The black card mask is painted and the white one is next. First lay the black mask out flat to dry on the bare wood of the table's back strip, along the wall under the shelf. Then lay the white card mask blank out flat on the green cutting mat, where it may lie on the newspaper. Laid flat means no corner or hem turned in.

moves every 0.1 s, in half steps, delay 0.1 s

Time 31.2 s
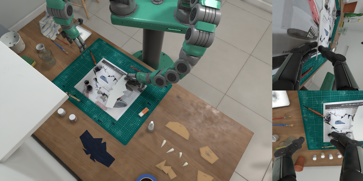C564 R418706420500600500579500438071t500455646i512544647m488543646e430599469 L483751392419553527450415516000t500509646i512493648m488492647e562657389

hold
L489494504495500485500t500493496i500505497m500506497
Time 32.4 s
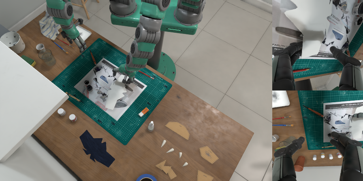C564 R418706420500600500579500438071t500455646i512544647m488543646e430599469 L474750395465593512412463529068t500543646i512458647m488458646e517634418

L499512498489500466500
L506512500489500468500
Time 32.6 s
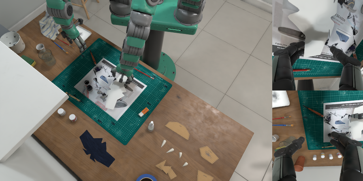C564 R418706420500600500579500438071t500455646i512544647m488543646e430599469 L474752394478597508408476531068t500543646i512458647m488458646e508635425

L506510498491500473500
L509506497495500485500
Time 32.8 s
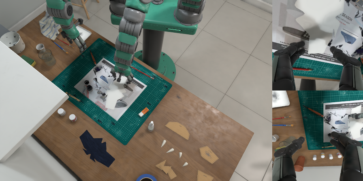C564 R418706420500600500579500438071t500455646i512544647m488543646e430599469 L475753394489599504406488532068t500543646i512458647m488458646e503638431

L509500497
L512488498
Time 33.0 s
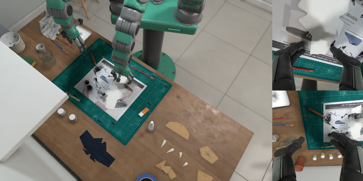C564 R418706420500600500579500438071t500455646i512544647m488543646e430599469 L476753394493600502405493532068t500543646i512458647m488458646e501640433

L514474497500500500500
L519448494
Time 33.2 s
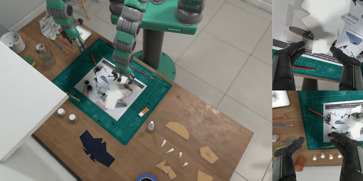C564 R418706420500600500579500438071t500455646i512544647m488543646e430599469 L477752394493600503405493532068t500543646i512458647m488458646e501639433

L526422489
L528406489
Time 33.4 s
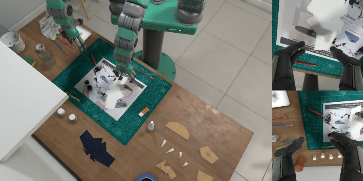C564 R418706420500600500579500438071t500455646i512544647m488543646e430599469 L480745393493600502405493532068t500543646i512458647m488458646e503635434

L528400491
L534396489
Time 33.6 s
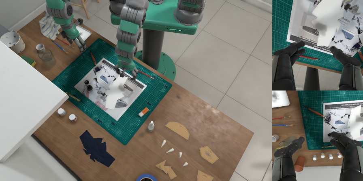C564 R418706420500600500579500438071t500455646i512544647m488543646e430599469 L483735392493600502405493532068t500543646i512458647m488458646e506629436

L535400486
L532418489e529458511
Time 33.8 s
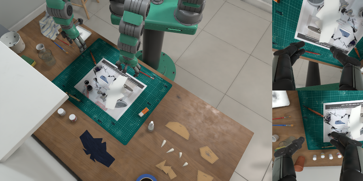C564 R418706420500600500579500438071t500455646i512544647m488543646e430599469 L486724391493600502405493532068t500543646i512458647m488458646e510621438

L524440490
L515470495
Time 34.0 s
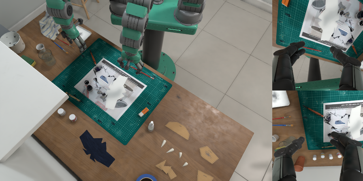C564 R418706420500600500579500438071t500455646i512544647m488543646e430599469 L489716390493600502405493532068t500543646i512458647m488458646e514616440

hold
L500500500
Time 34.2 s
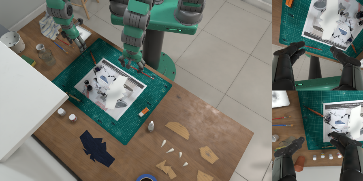C564 R418706420500600500579500438071t500455646i512544647m488543646e430599469 L491713389493600502405493532068t500543646i512458647m488458646e515614440

hold
hold
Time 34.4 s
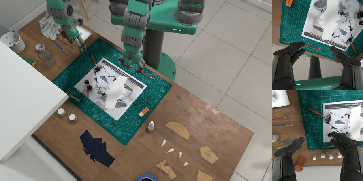C564 R418706420500600500579500438071t500455646i512544647m488543646e430599469 L491713389493600502405493532068t500543646i512458647m488458646e515614440

hold
hold
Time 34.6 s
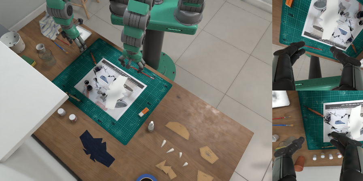C564 R418706420500600500579500438071t500455646i512544647m488543646e430599469 L491713389493600502405493532068t500543646i512458647m488458646e515614440

hold
hold
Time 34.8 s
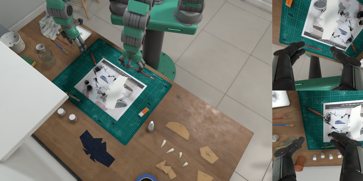C564 R418706420500600500579500438071t500455646i512544647m488543646e430599469 L491713389493600502405493532068t500543646i512458647m488458646e515614440

hold
hold
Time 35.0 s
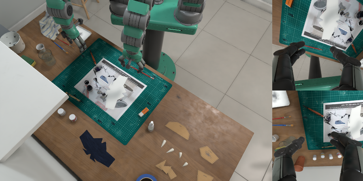C564 R418706420500600500579500438071t500455646i512544647m488543646e430599469 L491713389493600502405493532068t500543646i512458647m488458646e515614440

done
